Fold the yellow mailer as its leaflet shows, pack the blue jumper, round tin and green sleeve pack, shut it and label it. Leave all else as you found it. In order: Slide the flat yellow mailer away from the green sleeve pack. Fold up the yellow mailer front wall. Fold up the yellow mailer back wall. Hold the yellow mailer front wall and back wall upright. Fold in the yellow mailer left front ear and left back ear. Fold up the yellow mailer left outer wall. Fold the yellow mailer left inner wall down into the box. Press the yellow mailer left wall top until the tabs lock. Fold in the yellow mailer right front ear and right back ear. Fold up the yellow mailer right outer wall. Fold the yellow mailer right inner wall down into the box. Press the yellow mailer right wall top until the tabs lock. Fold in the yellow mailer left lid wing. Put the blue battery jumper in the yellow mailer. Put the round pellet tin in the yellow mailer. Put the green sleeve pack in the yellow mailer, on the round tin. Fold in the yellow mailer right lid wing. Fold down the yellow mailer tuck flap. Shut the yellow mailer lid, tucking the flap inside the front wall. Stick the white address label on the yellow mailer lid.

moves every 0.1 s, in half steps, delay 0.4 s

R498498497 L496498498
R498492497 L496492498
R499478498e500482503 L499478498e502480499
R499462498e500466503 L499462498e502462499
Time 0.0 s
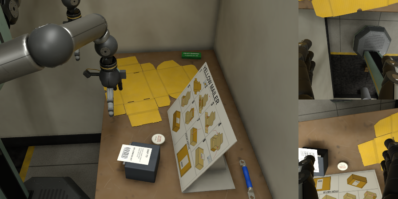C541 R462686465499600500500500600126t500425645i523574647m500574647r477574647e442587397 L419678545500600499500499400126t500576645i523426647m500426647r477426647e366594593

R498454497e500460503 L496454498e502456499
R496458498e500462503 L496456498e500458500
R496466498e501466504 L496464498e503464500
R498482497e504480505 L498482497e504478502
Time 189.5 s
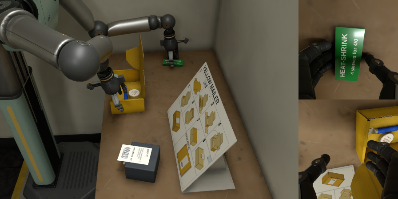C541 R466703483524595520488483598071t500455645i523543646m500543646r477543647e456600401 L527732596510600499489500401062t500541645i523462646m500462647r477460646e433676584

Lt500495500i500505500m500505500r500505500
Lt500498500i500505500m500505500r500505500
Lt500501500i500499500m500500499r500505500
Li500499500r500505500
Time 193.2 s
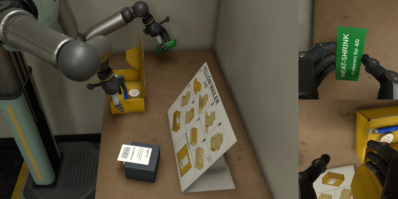C541 R467703483524595520488483598071t500455645i523543646m500543646r477543647e456600401 L516705594550587504499505400045t500533645i523471647m500471646r477470646e408687573

B473482512
L491492494 B464476517
B456471520
B451468522
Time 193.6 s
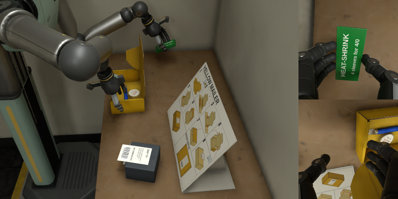C541 R466703483523595520487483598071t500455645i523543646m500543646r477543647e455600401 L515706594549587504499505400045t500533645i523471647m500471646r477470646e406687573

B449466524
B450467524
B452468522
B458472519
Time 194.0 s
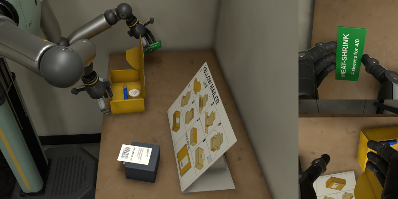C541 R450702476523595521482483597071t500455645i523543646m500543646r477543647e446600395 L493705589549587507505505400045t500533645i523471647m500471646r477470646e389687564

B466477516
B474483512
B484490508
hold
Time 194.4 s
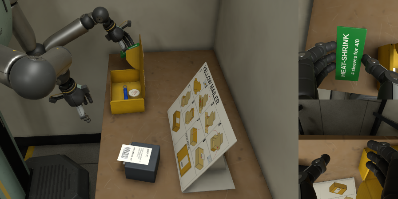C541 R431702466521595523475483595071t500455645i523543646m500543646r477543647e433600385 L466705582549587511512506401045t500533645i523471647m500471646r477470646e364687550

hold
hold
L494498502
hold
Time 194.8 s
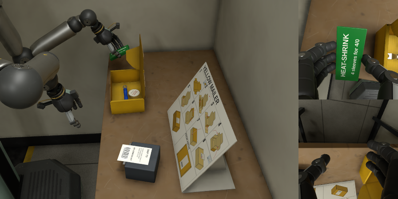C541 R424703460520595524472482594071t500455645i523543646m500543646r477543647e427600379 L455705578548587513515506401045t500533645i523471647m500471646r477470646e351687541

hold
hold
hold
hold
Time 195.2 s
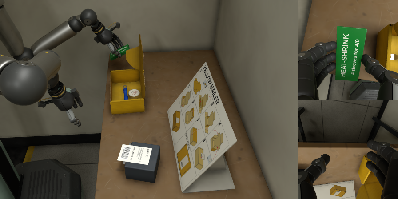C541 R424703462520595524472483594071t500455645i523543646m500543646r477543647e427600380 L455705579548587512515505401045t500533645i523471647m500471646r477470646e351687541

hold
hold
hold
Le494502509
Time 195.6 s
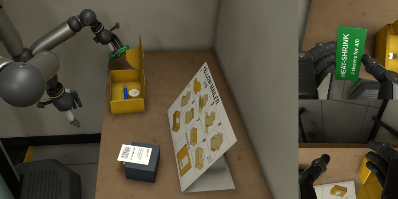C541 R424703461520595524472482594071t500455645i523543646m500543646r477543647e427600380 L455705579548587512515506401045t500533645i523471647m500471646r477470646e350687541

hold
hold
hold
hold
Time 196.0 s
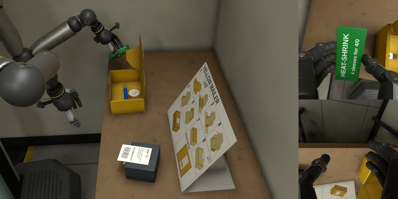C541 R424702461520595524472482594071t500455645i523543646m500543646r477543647e427600380 L455705579548587512515506401045t500533645i523471647m500471646r477470646e350687541

L500498503e498500514
Le499500516
L496500501
L483496488499502498500
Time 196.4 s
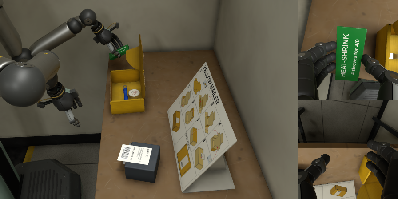C541 R424702461520595524472482594071t500455645i523543646m500543646r477543647e427600380 L455705579548587512515506401045t500533645i523471647m500471646r477470646e349687540

L461490459496508495500e473504468
L449488433492512493500e458504449
L453486422492510493500
L468490419494508495500
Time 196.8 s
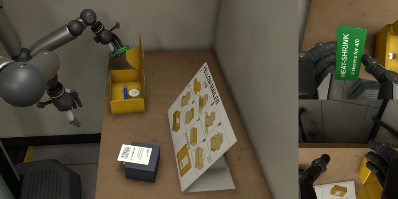C541 R424703461520595524472482594071t500455645i523543646m500543646r477543647e427600380 L455705578549587512514505401045t500533645i523471647m500471646r477470646e349687541

L487494414495502496500
L506496412
L521502416497496500500
L535504423498494501500
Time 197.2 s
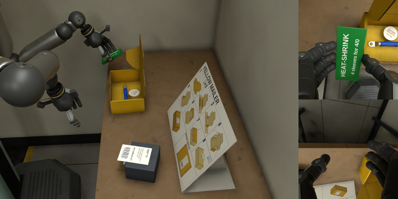C541 R424702461520595524472482594071t500455645i523543646m500543646r477543647e427600380 L446702563553585504507500400045t500533645i523471647m500471646r477470646e340688531

L543506432498494501500
L549508442498496501500
L551510448498496504500
L545518460498496507500
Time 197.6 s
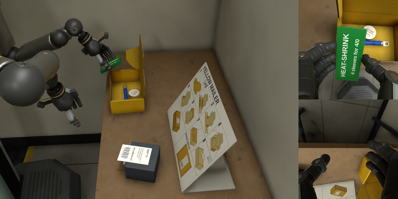C541 R424702461520595524472483594071t500455645i523543646m500543646r477543647e427600380 L448702544554584504509499400045t500533645i523471647m500471646r477470646e335689546

L539532472498498511500
L532542483497500515500
L525546493497500515500
L518548497498500514500
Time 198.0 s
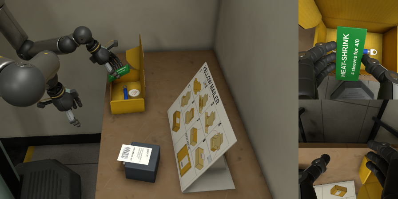C541 R424703461520595524472482594071t500455645i523543646m500543646r477543647e427600380 L459705532551586506513499401045t500533645i523471647m500471646r477470646e349686556

L513546500498500514500
L510544500498500511500
L508542501499500508500
L506532501499500508500
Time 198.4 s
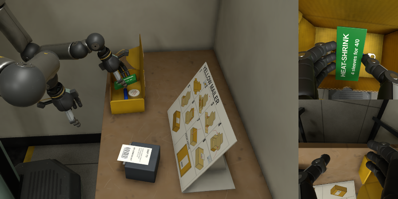C541 R424703461520595524472482594071t500455645i523543646m500543646r477543647e427600380 L466715528541591505514499401045t500533645i523471647m500471646r477470646e358685547

L500514500
hold
hold
hold
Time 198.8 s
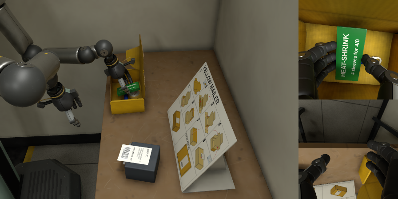C541 R424703461520595524472482594071t500455645i523543646m500543646r477543647e427600380 L468725528533594504515499401045t500533645i523471647m500471646r477470646e362684541

hold
Li500506499m500507498r500504500
L498498504
hold
hold
